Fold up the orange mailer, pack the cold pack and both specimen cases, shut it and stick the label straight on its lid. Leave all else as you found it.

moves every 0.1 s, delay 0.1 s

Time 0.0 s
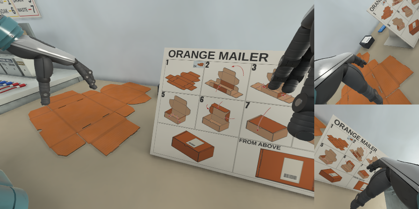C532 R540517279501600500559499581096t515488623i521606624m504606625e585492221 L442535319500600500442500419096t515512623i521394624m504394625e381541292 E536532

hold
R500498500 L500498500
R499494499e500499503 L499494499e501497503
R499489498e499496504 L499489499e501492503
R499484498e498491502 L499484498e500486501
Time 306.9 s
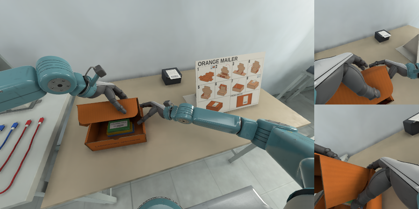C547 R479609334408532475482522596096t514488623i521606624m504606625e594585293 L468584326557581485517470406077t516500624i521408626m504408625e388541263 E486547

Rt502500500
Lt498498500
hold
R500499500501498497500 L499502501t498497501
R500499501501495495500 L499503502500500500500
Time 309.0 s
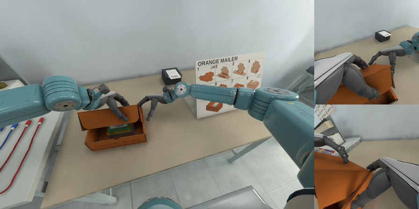C547 R483609336440556443445522580096t515488623i521606624m504606625e588564308 L468592322554584499518487403077t514498624i521408626m505406625e384548259 E486547

L502515489516500503500t499497500m498502501
L502515490514500502500m498503501e497520490
L501511494509500501500m498504500
Lm499505500
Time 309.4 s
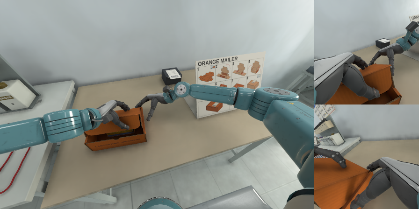C547 R483609336440556443445522580096t515488623i521606624m504606625e588564308 L469597319550584519518511402077t514498624i521408626m504404626e383555255 E486547

L500503500t500497500
L500502500499500500500m499506500
L500503499
R501500500 L501508496503500500500m499507500
L502512493506500501500
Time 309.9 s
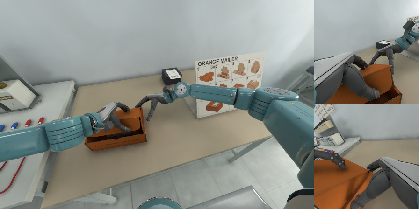C547 R483609336440556443445522580096t515488623i521606624m504606625e588564308 L469598319550584521518514403078t514499624i521408626m504405625e382557254 E486547

L502512492502500501500t501496501m499508500
L502509494496500499500
L502507494494500498500m498511500
L502507494493500498500t501493500i500502500m499504500
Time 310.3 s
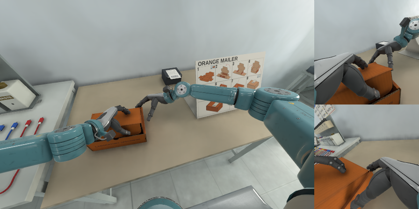C547 R483609336440556443445522580096t515488623i521606624m504606625e588564308 L470601316549584524518517403079t515500624i521408626m504403625e383560253 E486547

R500500502 L503506494492500499500t501491500i500504500m500504500
R499500505 L503503495492500499500t501490500i500504500
L502502497488500498500t501490501i500504501m500508501
L502503498484500497500t500490500i500505500m499511501e501485508
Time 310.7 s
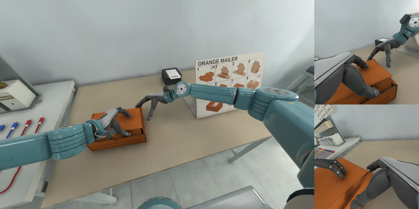C547 R483609337440556443445522580096t515488623i521606624m504606625e587564308 L470602314550585517518508402076t515495624i521411626m505398624e383557254 E486547

L502503500484500496500t500489500
L502503500485500497500t501492500i500501500
L500503501490500498500t500507500i500494500m499507501
L500503500t500512500i500492500m499502501
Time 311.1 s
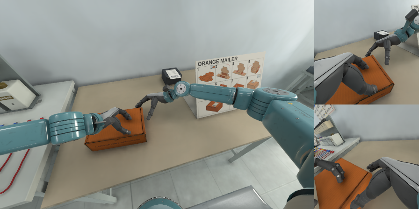C547 R483609337440556443445522580096t515488623i521606624m504606625e587564308 L471602314554584500519488402061t515487625i521415626m505407625e384553257 E486547

L500504499
L501504499
hold
Lm499500500
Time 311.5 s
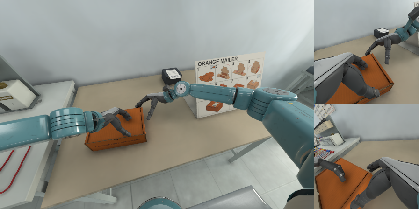C547 R483609337440556443445522580096t515488623i521606624m504606625e587565308 L471603314554584499518487403075t515498624i521408626m505408625e384553257 E486547

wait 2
R503493503t500510502i500495502m500495500 L500493499t500496500i500503500m499505501
R506485505t500516502i500490501m500489500e505489502 L498485499500501500500
R510474506t500515501i500488501m500488500 L488484503504506501500t500495500i500503500m500505500
R514466506t500511500i500489500m500488500 L477490505508512503500t500496500i500503500m500505500
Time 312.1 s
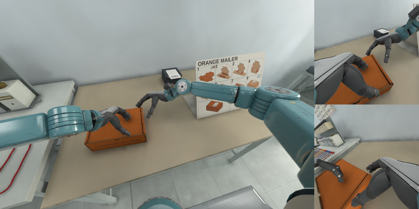C547 R485604338440556443445522580083t515500625i521597626m504598625e589560308 L470599314554584499517488402069t515495624i521410626m504412626e382550255 E486547

R521464504t500509500i500490500m500488500 L471493507510514503500t500496500i500503500m500505500e483486476
R526467503501500499500t500512500i500490500m500488500 L470494507510515503500t500496500i500504500m500505500
R524478510506502495500t500512500i500490500m500488500 L471494507510515503500t500496500m500505500
R519489518511504491500t500510500i500490500m500488500 L471495506510515504500t500496500i500504500m500506500
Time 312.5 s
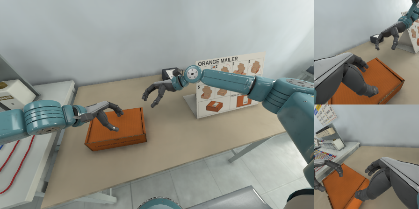C547 R494590341440558445446522581056t515513625i521584626m504583626e597553306 L457596317549587500496502400059t515490624i521414626m504418626e375545245 E486547

R516495522513505488500t500509500i500489500m500488500 L470495506510515504500t500496500i500504500m500506500
R517496523513505488500t500508500i500488500m500493500 L470495507510515504500t500496500i500504500m500506500
R517495522513505488500t500504499i500496499m500498499 L470495507511515503500t500496500i500504500m500506500
R516496522513505487500t500500499i500497500m500498500e501482501 L470495507511515503500t500496500i500505500m500506500
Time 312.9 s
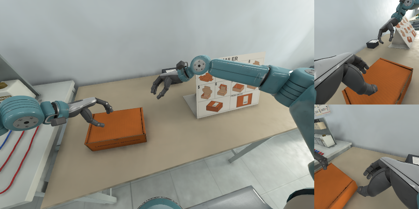C547 R502588351448576462455514588032t515524625i521570626m504571626e599546307 L445594320545589503474516405048t515486624i521419626m504426626e372542238 E486547

R516496522514506487500t500501500i500497500m500499500 L470495506510514504500t500496500i500505500m500506500
R516496522514506488500t500508499i500492499m500497500 L473495506510514504500t500496500i500506500m500506500
R516497522514506488500t500501500i500498500 L484496503507509502500t500496500i500506500m500506500
R516497522513505488500t500503499i500498499 L494499501t500495500i500506500m500506500
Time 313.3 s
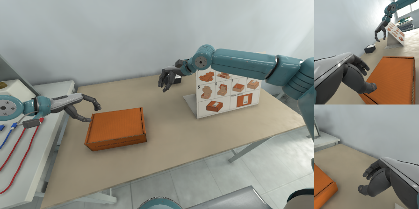C547 R510587361461590483465502594024t515528624i521565625m504569625e599540307 L432592322542591508455528415037t515481625i521426626m504434626e371545234 E486547

R515497522513505488500t500498500i500503500m500499500 L499500500t500495500i500506500m500506500
R515498522514506488500i500502500 Lt500495500i500507500m500506500
R515498522514506487500 Lt500495500i500507500m500506500
R516497522514505487500 Lt500495500i500507500m500506500
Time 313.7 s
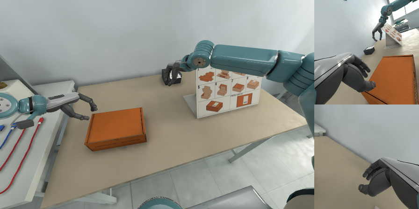C547 R517586372477597505472489595025t515527624i521567625m504568625e597538308 L432592322542590508454529416023t516475625i521434626m504441626e371545234 E486547

R516498522514505488500 Lt500495500i500507500m500506500
R516499522514506488500e494497503 Lt500494500i500507500m500506500
R515499522513506488500 Lt499494499i500507499m500504499
R515498522513506488500 Lt499494500i500507499
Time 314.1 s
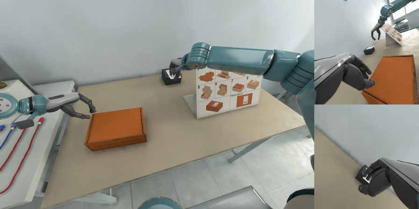C547 R525585382496597526476474594026t515527624i521567625m504567625e595537309 L432592322542591508454529416009t516469625i521442626m504448626e371545234 E486547

R516499522514506488500 Lt500495500i500506500
R516499522514506487500 Lt500496500i500504500
R516500522514506487500 Lt500495500
R514500521513505489500 Lt500495500
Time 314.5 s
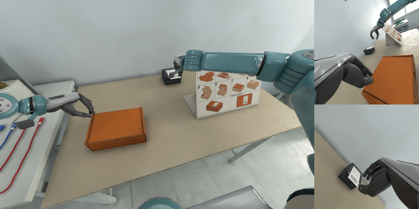C547 R532584393516588544478460589026t515527624i521567625m504567625e591539311 L432592322542591508454529416000t515463624i521449626m504450625e371545234 E486547

R509500513508503493500 Lt500495500
R503500504 Lt501495499i500504499m500501500
L500500500t502483493i499512495m501505497
R500500500 Lt502480492i498514494m501506497
